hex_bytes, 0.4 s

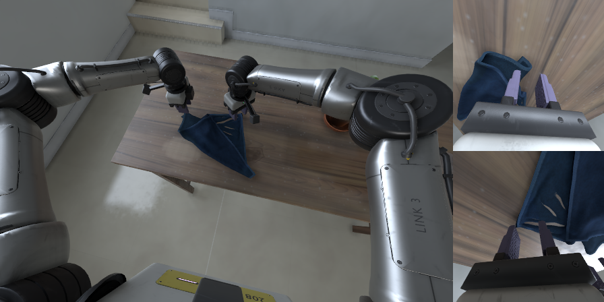R 44 512 356, 0 100 0, -82 0 -58, 36. L -160 510 383, 0 100 0, 12 0 99, 30. Base. Camera 568, 0 93 36, 100 0 0

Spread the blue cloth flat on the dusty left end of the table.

7B67FD90D7FD80578D9CD7A47F790C803803B3FB64800800800
